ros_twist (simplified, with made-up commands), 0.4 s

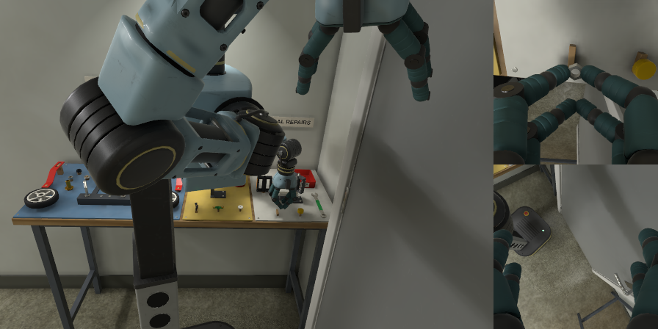R 140 -399 658, 43 29 -86, 71 -70 12, 112, tips 19 -66 131, 19 66 131, -19 66 131, -19 -66 131. L 361 164 62, 0 0 -100, 99 -16 0, 8, tips 18 12 130, 19 -13 131, -19 -5 128, -19 7 128. Base. Camera -113 -715 731, 31 83 -46, 95 -32 6

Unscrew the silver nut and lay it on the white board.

right_twist: {linear: {x: 0.000, y: 0.000, z: 0.000}, angular: {x: 0.00, y: 0.00, z: 0.00}}
right_gripper: {position: 0.112}
right_thumb: {thumb_x: 0.000, thumb_y: 0.000, thumb_z: 0.000}
right_index: {index_x: 0.000, index_y: 0.000, index_z: 0.000}
right_middle: {middle_x: 0.000, middle_y: 0.000, middle_z: 0.000}
right_ring: {ring_x: 0.000, ring_y: 0.000, ring_z: 0.000}
left_twist: {linear: {x: -0.003, y: -0.002, z: -0.059}, angular: {x: 0.00, y: 0.00, z: -0.04}}
left_gripper: {position: 0.000}
left_thumb: {thumb_x: 0.000, thumb_y: 0.014, thumb_z: 0.004}
left_index: {index_x: 0.000, index_y: -0.024, index_z: 0.010}
left_middle: {middle_x: 0.000, middle_y: -0.011, middle_z: 0.004}
left_ring: {ring_x: 0.000, ring_y: 0.009, ring_z: 0.004}
cmd_vel: {linear: {x: 0.000, y: 0.000}, angular: {z: 0.000}}
